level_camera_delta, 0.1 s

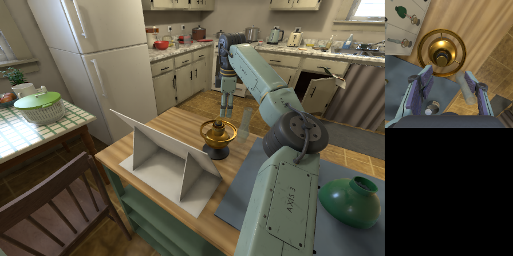R 138 335 613, 4 100 7, 9 -7 99, 70. Base. Head 29 35. Camera 1364, 0 58 81, 100 0 0

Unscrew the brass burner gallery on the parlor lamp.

R488501493497551505500 B500500500
